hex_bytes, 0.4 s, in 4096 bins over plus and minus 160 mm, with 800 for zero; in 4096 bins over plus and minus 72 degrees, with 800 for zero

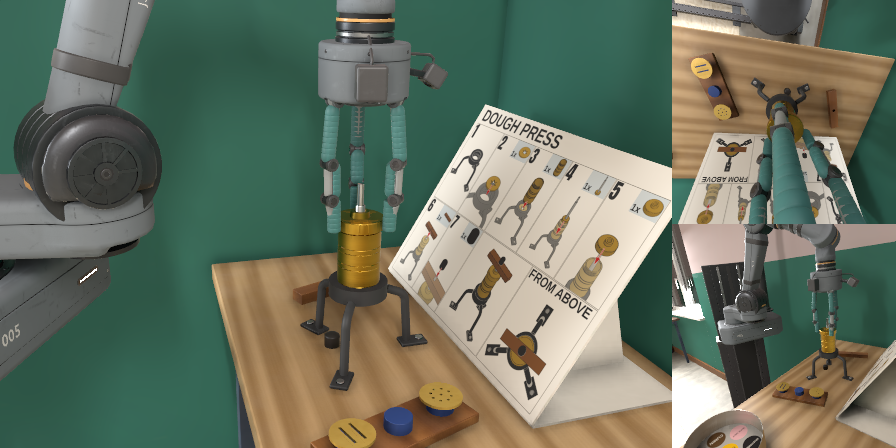R 32 257 741, 0 100 0, -90 0 43, 58. Base. Camera 438, 0 34 94, 100 -1 0

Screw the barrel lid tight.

8008018047FF7FFC3A982800800800
